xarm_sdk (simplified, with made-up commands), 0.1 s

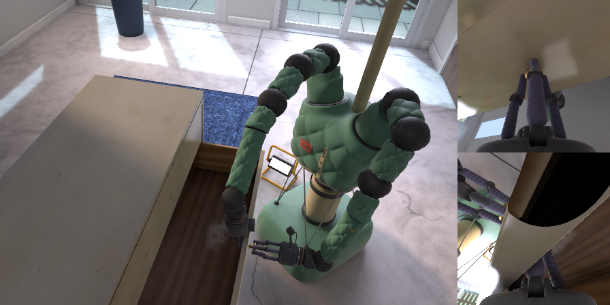R 601 105 544, -11 11 -99, 96 26 -8, 3. L 559 147 538, 71 -71 1, 70 71 -4, 30. Camera 1100 679 1692, -43 -59 -68, -83 56 5
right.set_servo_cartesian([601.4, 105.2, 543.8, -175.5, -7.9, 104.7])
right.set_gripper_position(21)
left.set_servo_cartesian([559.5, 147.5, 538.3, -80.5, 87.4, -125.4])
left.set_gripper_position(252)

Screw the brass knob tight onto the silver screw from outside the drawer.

right.set_servo_cartesian([600.2, 106.2, 543.8, -175.4, -8.0, 104.7])
right.set_gripper_position(0)
left.set_servo_cartesian([560.8, 146.8, 538.4, -81.8, 87.3, -126.7])
left.set_gripper_position(336)
